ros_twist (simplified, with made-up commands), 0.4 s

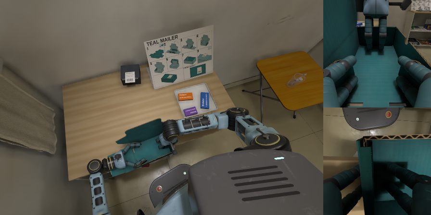R 325 -39 817, 1 8 -100, 13 99 8, 30, tips 19 -23 131, 19 23 131, -19 23 131, -19 -23 131. L 340 112 837, -13 -96 -23, -99 13 1, 63, tips 19 40 131, 19 -40 131, -19 -40 131, -19 40 131. Base. Camera 152 75 1701, 38 -20 -90, -48 -87 -1

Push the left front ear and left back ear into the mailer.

right_twist: {linear: {x: 0.000, y: -0.001, z: 0.000}, angular: {x: 0.00, y: 0.00, z: 0.00}}
right_gripper: {position: 0.033}
right_thumb: {thumb_x: 0.000, thumb_y: 0.000, thumb_z: 0.000}
right_index: {index_x: 0.000, index_y: 0.000, index_z: 0.000}
right_middle: {middle_x: 0.000, middle_y: 0.000, middle_z: 0.000}
right_ring: {ring_x: 0.000, ring_y: -0.003, ring_z: 0.000}
left_twist: {linear: {x: 0.020, y: 0.161, z: 0.008}, angular: {x: 0.01, y: 0.00, z: 0.00}}
left_gripper: {position: 0.067}
left_thumb: {thumb_x: 0.000, thumb_y: 0.003, thumb_z: -0.001}
left_index: {index_x: 0.000, index_y: -0.002, index_z: -0.002}
left_middle: {middle_x: 0.000, middle_y: 0.000, middle_z: 0.000}
left_ring: {ring_x: 0.000, ring_y: 0.000, ring_z: 0.000}
cmd_vel: {linear: {x: 0.000, y: 0.000}, angular: {z: 0.000}}
